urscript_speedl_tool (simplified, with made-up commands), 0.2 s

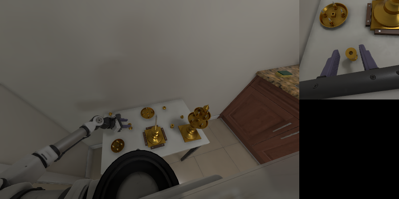R -162 656 358, 61 70 38, 52 1 -85, 44. Base. Head -14 48. Camera 749, 0 74 67, 100 0 0

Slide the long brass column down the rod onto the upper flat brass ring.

speedl(in_tool([-0.021, 0.001, 0.055, 0.00, 0.00, 0.00]), a=5)
rq_move(152)
set_base([0.000, 0.000, 0.00])
set_head([0.00, 0.00])
